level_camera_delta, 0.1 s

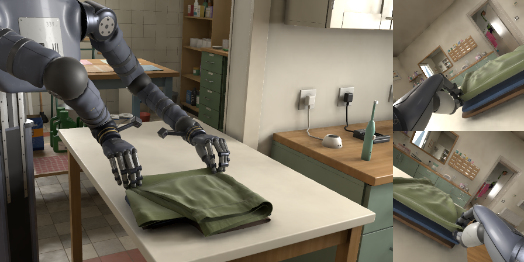R -140 454 1057, 34 87 -35, 41 -47 -78, 2, tips 16 40 124, 21 58 126, 4 57 125, -13 51 122, -27 54 109. L 74 453 1171, 31 73 -61, -41 68 61, 0, tips 15 -43 124, 23 -56 127, 4 -59 124, -13 -51 122, -27 -52 110. Base. Camera 502, 1 28 96, 100 -5 0

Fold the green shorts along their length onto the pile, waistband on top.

R498501502501500501498t501515494i500489496m500496498r500500500l500501500 L501500500500500500500t502484493i497515494m500501500l500500500 B500500500
